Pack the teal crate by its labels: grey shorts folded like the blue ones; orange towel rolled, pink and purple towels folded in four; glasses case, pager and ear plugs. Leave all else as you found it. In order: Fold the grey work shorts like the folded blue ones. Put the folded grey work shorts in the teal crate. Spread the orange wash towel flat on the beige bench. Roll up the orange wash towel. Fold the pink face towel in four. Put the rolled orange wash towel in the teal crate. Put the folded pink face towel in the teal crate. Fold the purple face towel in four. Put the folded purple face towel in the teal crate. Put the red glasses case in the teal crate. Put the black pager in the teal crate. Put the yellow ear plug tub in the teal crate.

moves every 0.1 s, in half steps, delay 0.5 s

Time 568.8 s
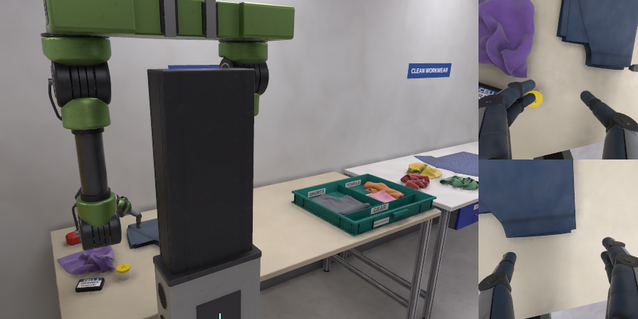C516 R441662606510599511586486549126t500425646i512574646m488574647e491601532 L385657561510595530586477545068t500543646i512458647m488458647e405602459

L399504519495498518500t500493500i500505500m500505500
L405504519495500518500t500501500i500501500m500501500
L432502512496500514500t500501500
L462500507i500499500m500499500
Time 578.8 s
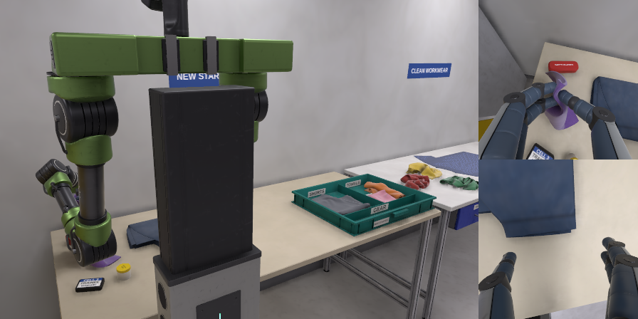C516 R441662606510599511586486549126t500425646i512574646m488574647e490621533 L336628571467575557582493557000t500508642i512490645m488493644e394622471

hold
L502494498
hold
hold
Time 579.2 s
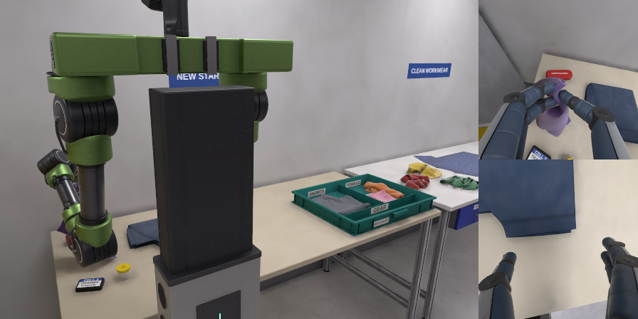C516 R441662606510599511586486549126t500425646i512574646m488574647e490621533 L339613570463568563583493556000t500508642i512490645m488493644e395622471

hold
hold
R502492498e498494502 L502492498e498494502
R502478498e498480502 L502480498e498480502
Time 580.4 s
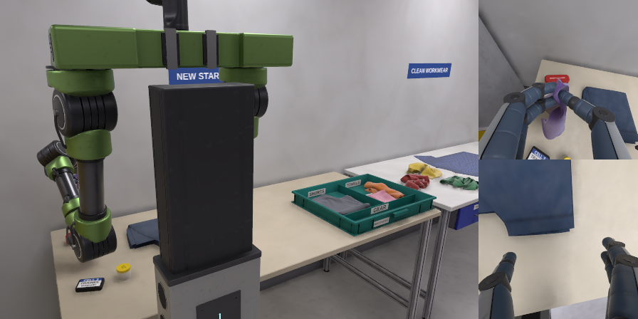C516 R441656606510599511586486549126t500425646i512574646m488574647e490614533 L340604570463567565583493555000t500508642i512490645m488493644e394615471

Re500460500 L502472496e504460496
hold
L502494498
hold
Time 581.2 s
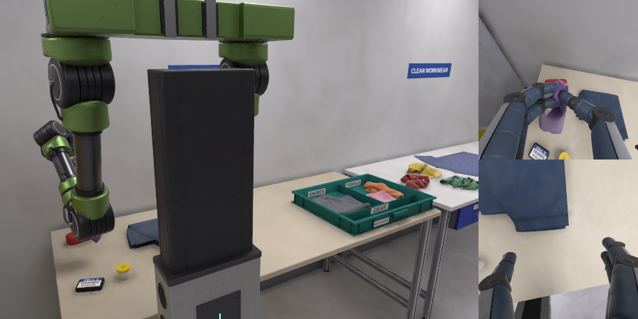C516 R441642606510599511586486549126t500425646i512574646m488574647e490600533 L340591570463567564583493555000t500508642i512490645m488493644e395601471

hold
hold
hold
hold
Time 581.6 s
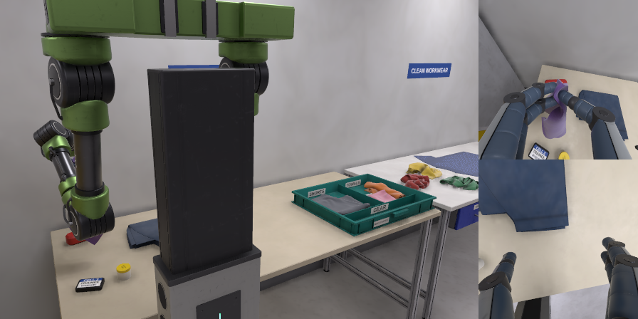C516 R441642606510599511586486549126t500425646i512574646m488574647e490600533 L340591570463567564583493555000t500508642i512490645m488493644e395601471

hold
hold
hold
hold
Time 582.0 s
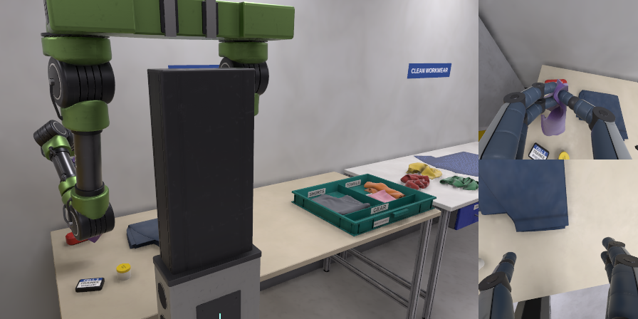C516 R441642606510599511586486549126t500425646i512574646m488574647e490600533 L340590570463567565583493555000t500508642i512490645m488493644e395601471

hold
hold
hold
hold
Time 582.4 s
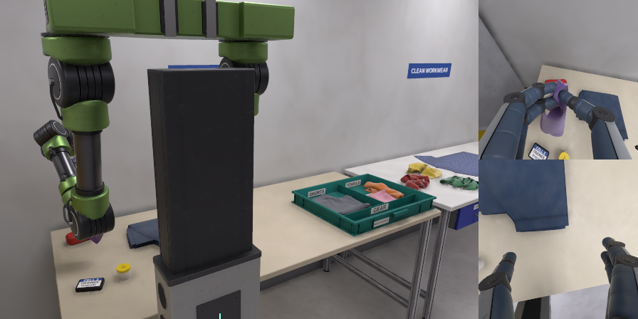C516 R441642606510599511586486549126t500425646i512574646m488574647e490600533 L340590570463567565583493555000t500508642i512490645m488493644e395601471

hold
hold
hold
hold
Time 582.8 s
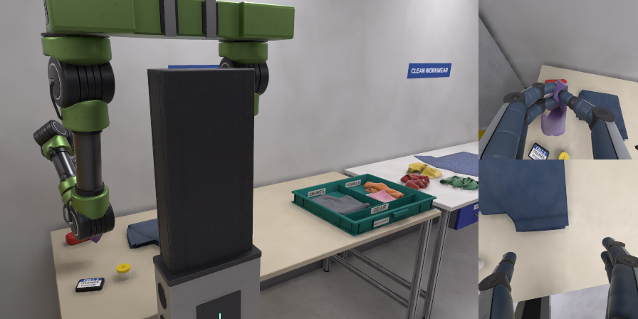C516 R441642606510599511586486549126t500425646i512574646m488574647e490600533 L340590570463567565583493555000t500508642i512490645m488493644e395601471

hold
hold
hold
hold
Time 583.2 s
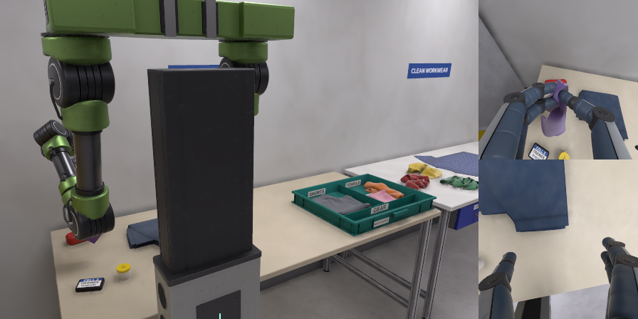C516 R441642606510599511586486549126t500425646i512574646m488574647e490600533 L340590570463567565583493555000t500508642i512490645m488493644e395601471

hold
hold
hold
hold
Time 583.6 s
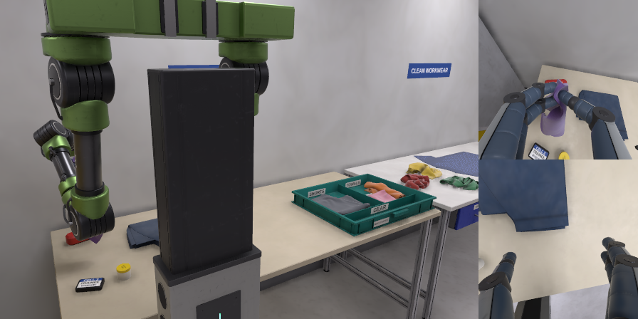C516 R441642606510599511586486549126t500425646i512574646m488574647e490600533 L340590570463567565583493555000t500508642i512490645m488493644e395601471

hold
hold
hold
hold
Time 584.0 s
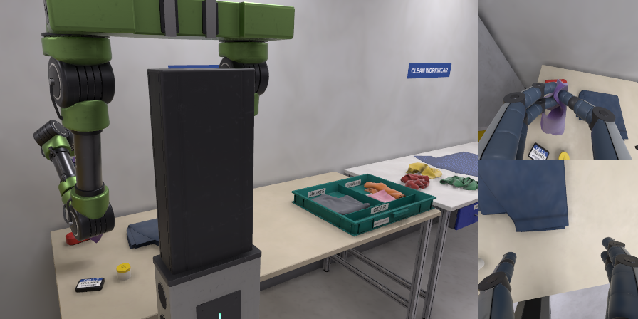C516 R441642606510599511586486549126t500425646i512574646m488574647e490600533 L340590570463567565583493555000t500508642i512490645m488493644e395601471

hold
hold
hold
hold
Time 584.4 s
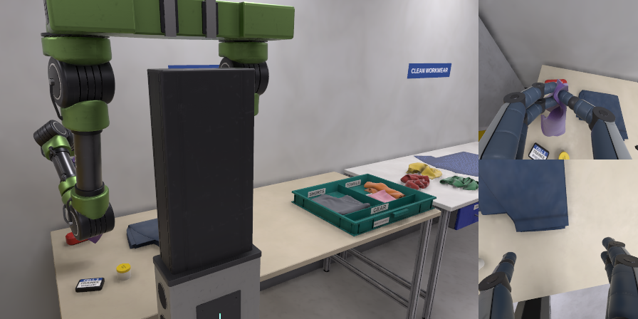C516 R441642606510599511586486549126t500425646i512574646m488574647e490600533 L340590570463567565583493555000t500508642i512490645m488493644e395601471

hold
hold
hold
hold
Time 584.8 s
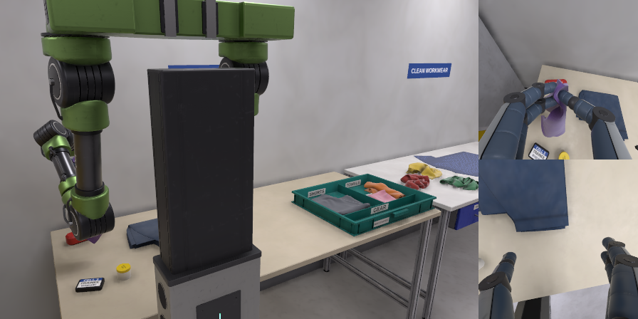C516 R441642606510599511586486549126t500425646i512574646m488574647e490600533 L340590570463567565583493555000t500508642i512490645m488493644e395601471

hold
hold
hold
hold
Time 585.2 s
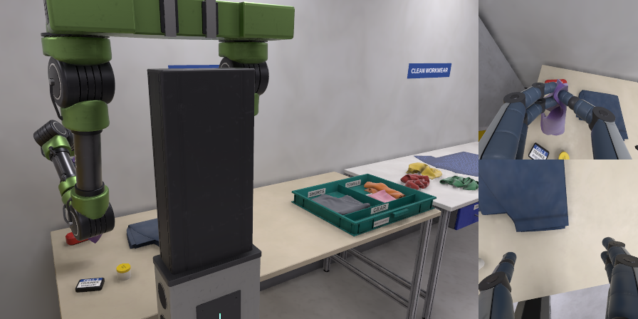C516 R441642606510599511586486549126t500425646i512574646m488574647e490600533 L340590570463567565583493555000t500508642i512490645m488493644e395601471

hold
hold
hold
hold
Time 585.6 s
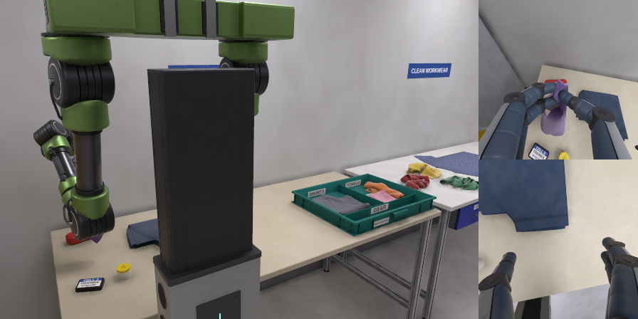C516 R441642606510599511586486549126t500425646i512574646m488574647e490600533 L340590570463567565583493555000t500508642i512490645m488493644e395601471

hold
hold
hold
hold
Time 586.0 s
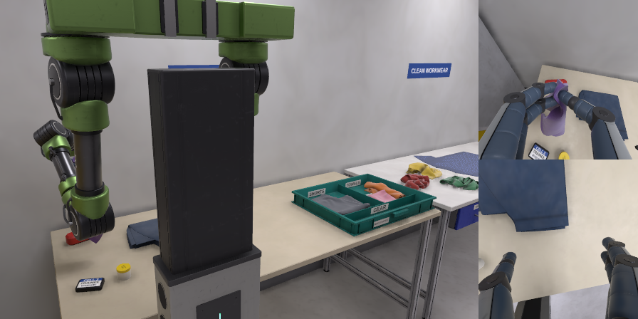C516 R441642606510599511586486549126t500425646i512574646m488574647e490600533 L340590570463567565583493555000t500508642i512490645m488493644e395601471

hold
hold
hold
hold
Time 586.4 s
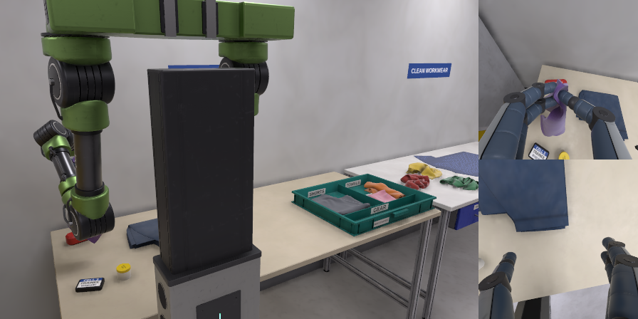C516 R441642606510599511586486549126t500425646i512574646m488574647e490600533 L340590570463567565583493555000t500508642i512490645m488493644e395601471

hold
hold
hold
hold
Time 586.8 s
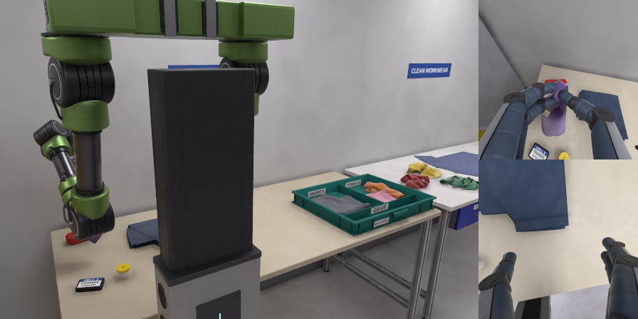C516 R441642606510599511586486549126t500425646i512574646m488574647e490600533 L340590570463567565583493555000t500508642i512490645m488493644e395601471

hold
hold
hold
hold
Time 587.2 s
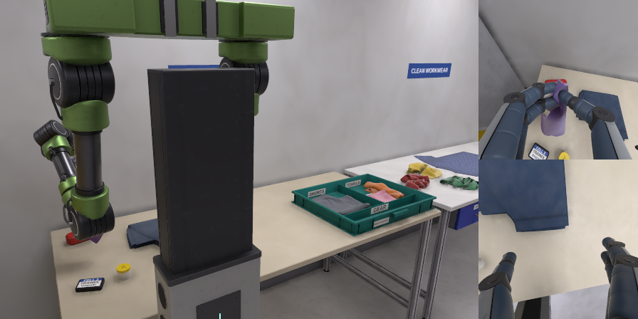C516 R441642606510599511586486549126t500425646i512574646m488574647e490600533 L340590570463567565583493555000t500508642i512490645m488493644e395601471

hold
B499496500
B497489500
B495481500
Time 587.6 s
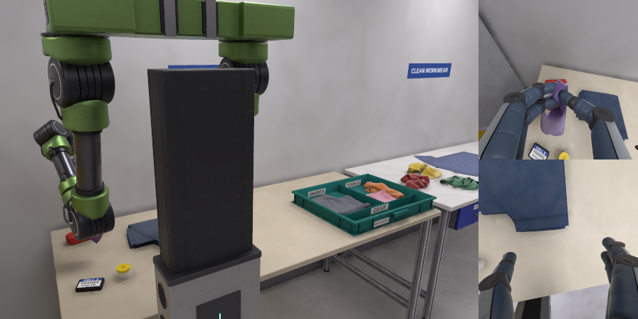C516 R441642606510599511586486549126t500425646i512574646m488574647e490600533 L340590570463567565583493555000t500508642i512490645m488493644e395601471

B494473500
B492465500
B490458500
B489452500
B488447500
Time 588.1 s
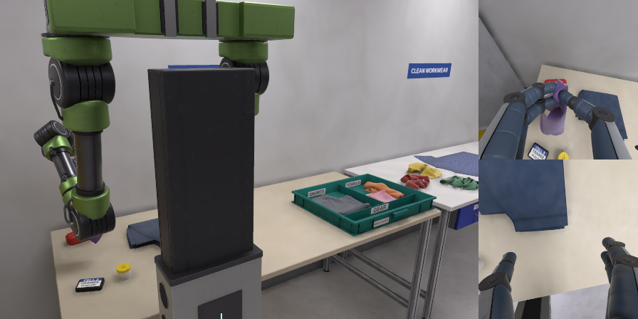C516 R443642607510599511586485549126t500425646i512574646m488574647e495600534 L342591571463567565583493555000t500508642i512490645m488493644e399601472

B487443500
B486440500
B485437499
B484435499
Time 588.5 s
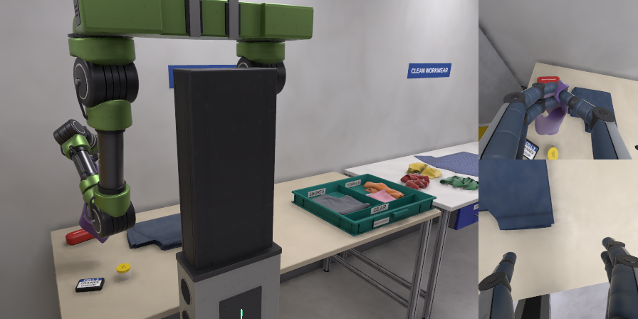C516 R458642611510599511586486549126t500425646i512574646m488574647e507600538 L356590575463567565583493555000t500508642i512490645m488493644e411601476

B485434500
B485435500
B485436500
B485438500
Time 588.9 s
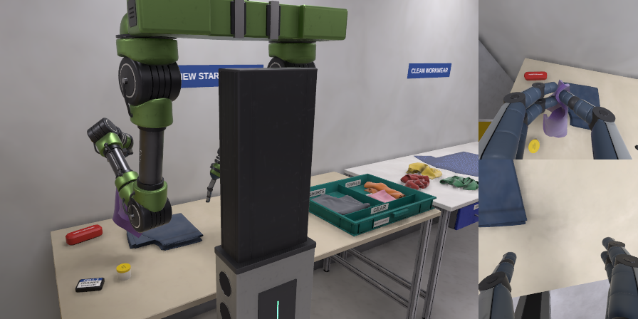C516 R485642620510599511586486549126t500425646i512574646m488574647e538600548 L384591584463567565583493555000t500508642i512490645m488493644e443601485

B487442500
B488447500
L496498496500500500500 B488451500
B489457500
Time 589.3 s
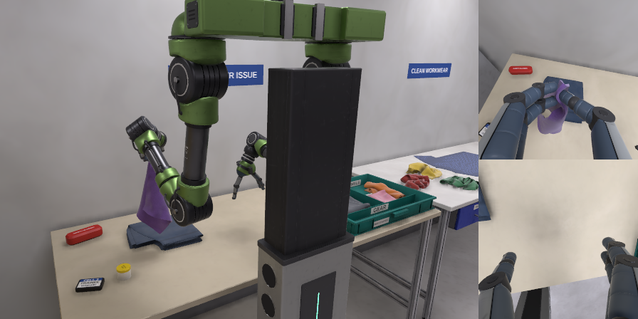C516 R511642627510599511586486549126t500425646i512574646m488574647e560600554 L410590592463567565583493555000t500508642i512490645m488493644e464601492

B492464500
B494471500
B495478500
B496486500
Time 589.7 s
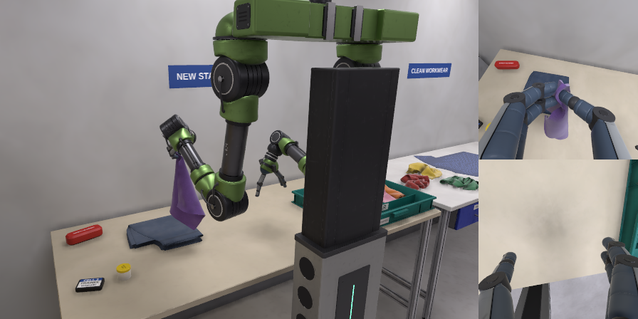C516 R537642635510599511586486549126t500425646i512574646m488574647e585600562 L436590600463567565583493555000t500508642i512490645m488493644e490601500

L496500496
hold
hold
hold
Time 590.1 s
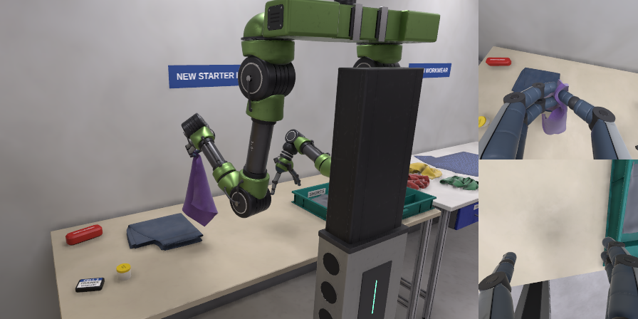C516 R554642641510599511586486549126t500425646i512574646m488574647e604600568 L453590605463567564583494555000t500508642i512490645m488493644e508601506

hold
hold
hold
hold
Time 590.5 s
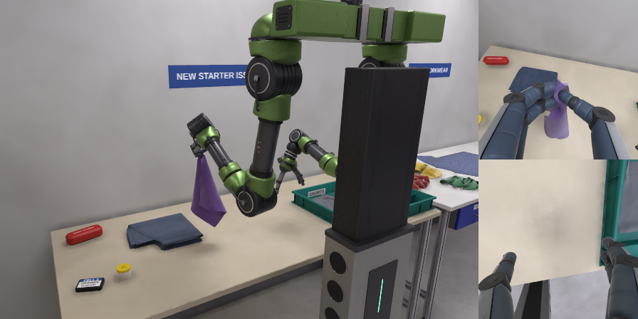C516 R556642641510599511586486549126t500425646i512574646m488574647e605600568 L455590605463567564583493555000t500508642i512490645m488493644e509601506

hold
hold
hold
hold
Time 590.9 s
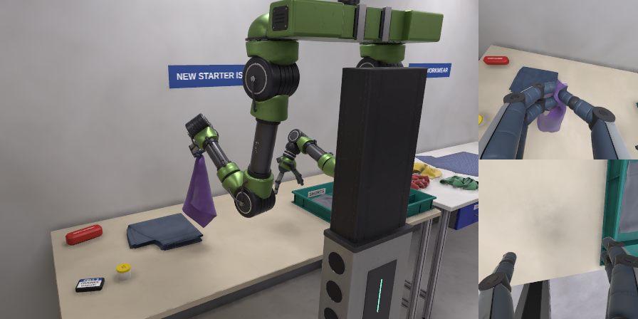C516 R556642641510599511586486549126t500425646i512574646m488574647e605600568 L455590605463567564583493555000t500508642i512490645m488493644e509601506

hold
hold
hold
hold
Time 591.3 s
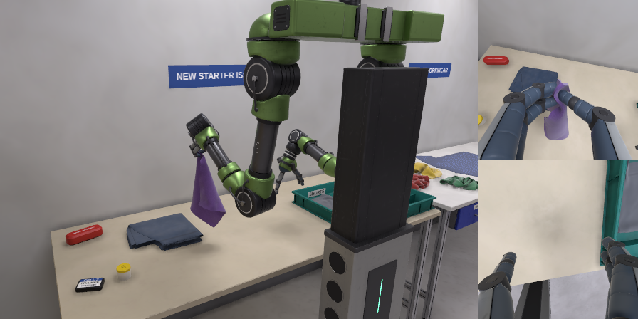C516 R556642641510599511586486549126t500425646i512574646m488574647e605600568 L455590605463567564583493555000t500508642i512490645m488493644e509601506

hold
hold
hold
hold
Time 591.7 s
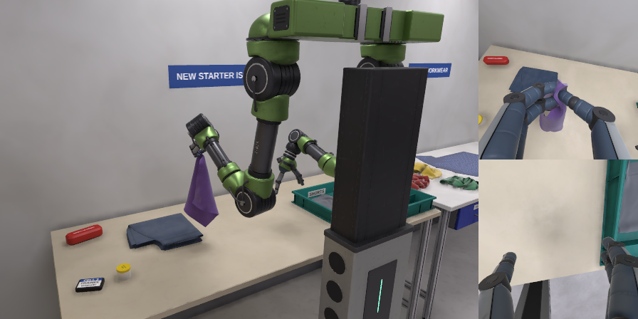C516 R556642641510599511586486549126t500425646i512574646m488574647e605600568 L455590605463567564583493555000t500508642i512490645m488493644e509601506

hold
hold
hold
hold
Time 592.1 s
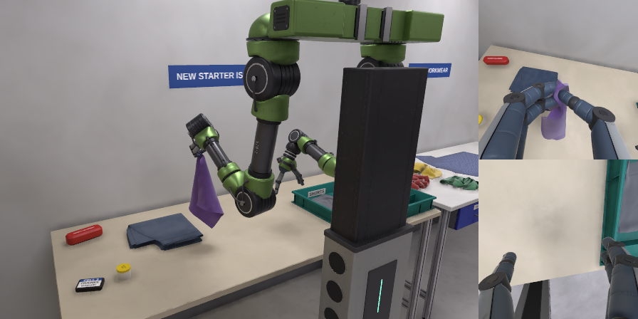C516 R556642641510599511586486549126t500425646i512574646m488574647e605600568 L455590605463567564583493555000t500508642i512490645m488493644e509601506

hold
hold
hold
hold
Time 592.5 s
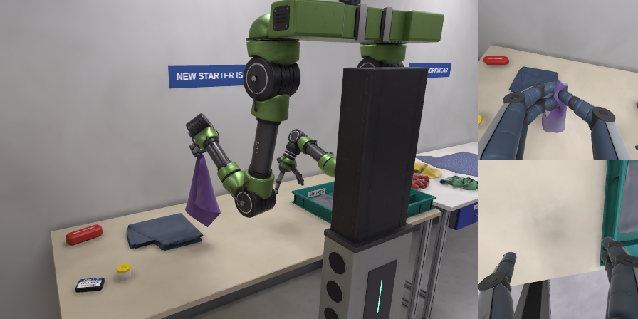C516 R556642641510599511586486549126t500425646i512574646m488574647e605600568 L455590605463567564583493555000t500508642i512490645m488493644e509601506

hold
hold
hold
hold
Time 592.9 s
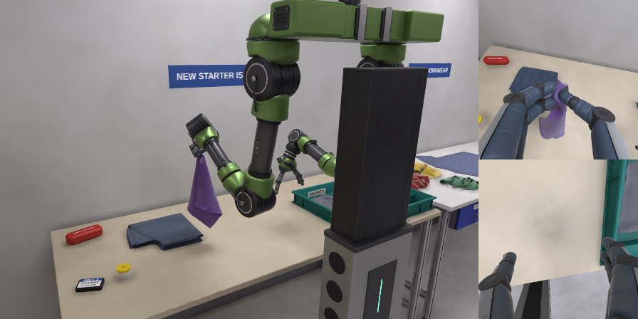C516 R556642641510599511586486549126t500425646i512574646m488574647e605600568 L455590605463567564583493555000t500508642i512490645m488493644e509601506

hold
hold
hold
B504493500
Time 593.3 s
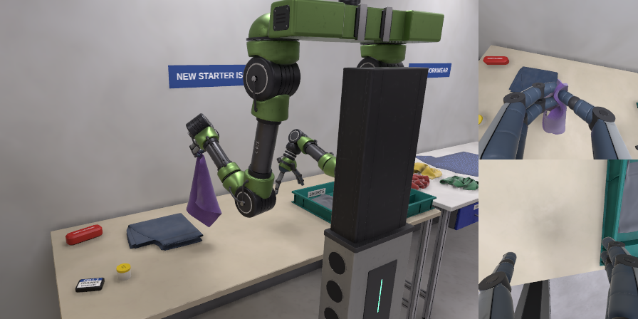C516 R556642641510599511586486549126t500425646i512574646m488574647e605600568 L455590605463567564583493555000t500508642i512490645m488493644e509601506

B512480501
B521468501
B525461501
B525460501
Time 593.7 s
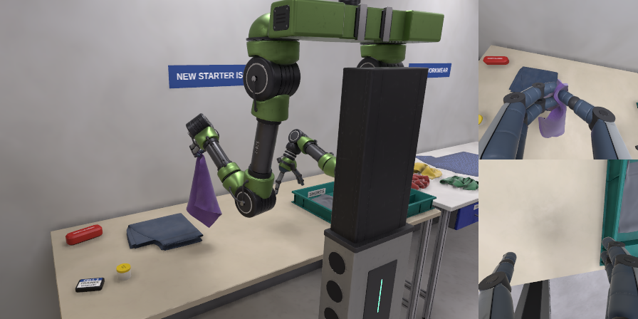C516 R556642641510599511586486549126t500425646i512574646m488574647e605600568 L455590605463567564583493555000t500508642i512490645m488493644e509601506

B521466501
B513479500
hold
hold
